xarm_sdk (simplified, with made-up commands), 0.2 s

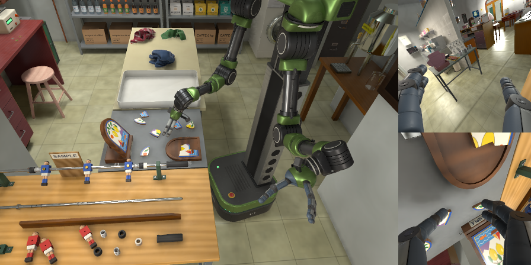R 566 -5 73, 52 23 -82, 31 85 43, 60, tips 0 -39 145, 12 38 146, -12 39 147. L 387 738 417, 79 58 -18, 47 -77 -42, 126, tips 0 75 145, 12 -74 147, -12 -74 147. Base. Camera 769 1010 1082, -26 -67 -70, -95 32 4
right.set_servo_cartesian([565.6, -5.3, 72.5, 152.4, 21.5, 149.1])
right.set_gripper_position(407)
right.move_thumb(0.0, -39.3, 145.4)
right.move_index(11.5, 37.8, 146.3)
right.move_middle(-11.5, 38.5, 147.0)
left.set_servo_cartesian([387.3, 737.8, 417.3, -112.7, -62.8, -33.3])
left.set_gripper_position(850)
left.move_thumb(0.0, 75.2, 145.4)
left.move_index(11.5, -74.1, 146.5)
left.move_middle(-11.5, -74.1, 146.5)
base.move(0.0, 0.0, 0.0)

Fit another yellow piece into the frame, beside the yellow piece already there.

right.set_servo_cartesian([578.1, -21.6, 70.6, 149.8, 8.7, 131.1])
right.set_gripper_position(408)
right.move_thumb(0.0, -39.0, 145.3)
right.move_middle(-11.5, 39.6, 147.0)
base.move(-0.1, -0.1, 0.0)
